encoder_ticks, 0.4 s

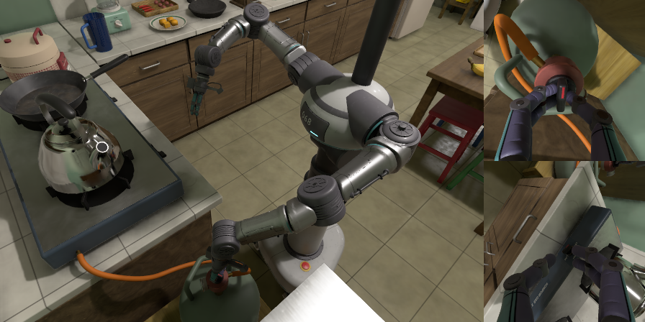R joints 156 67 21 112 -62 -41 -35, 366 -250 958, 46 40 -79, 37 72 58, 16, tips 0 -14 95, 8 13 96, -8 13 96. L joints 84 15 59 39 109 56 62, 485 171 764, 17 -1 -98, 77 63 13, 7, tips 0 6 97, 8 -12 97, -8 -12 97. Torso joints 271. Camera 577 479 1527, -32 -61 -73, -89 45 1
3819,2816,2284,3323,1345,1581,1644,16,0,-14,95,8,13,96,-8,13,96,3008,2217,2718,2497,3287,2685,2751,7,0,6,97,8,-12,97,-8,-12,97,271

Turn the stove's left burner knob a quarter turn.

3762,2837,2212,3356,1238,1847,1795,22,0,-17,96,8,16,97,-8,16,97,3006,2215,2719,2494,3287,2689,2732,0,0,-24,65,8,21,75,-8,21,75,271
